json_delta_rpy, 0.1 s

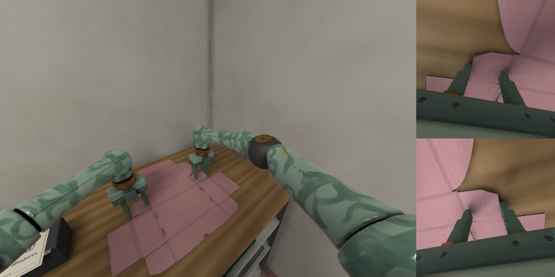R 663 -266 21, -2 6 -100, 16 -98 -7, 51. L 615 24 20, -1 -7 -100, 19 -98 7, 51. Base. Camera 177 -44 483, 79 -42 -44, -47 -88 0

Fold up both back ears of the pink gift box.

{"right": {"position": {"x": -0.8, "y": 3.8, "z": 8.4}, "rotation": {"roll": 0.6, "pitch": -0.9, "yaw": -0.1}, "grip": 0.45}, "left": {"position": {"x": 0.3, "y": -3.7, "z": 8.7}, "rotation": {"roll": -0.1, "pitch": -1.1, "yaw": 0.3}, "grip": 0.45}}
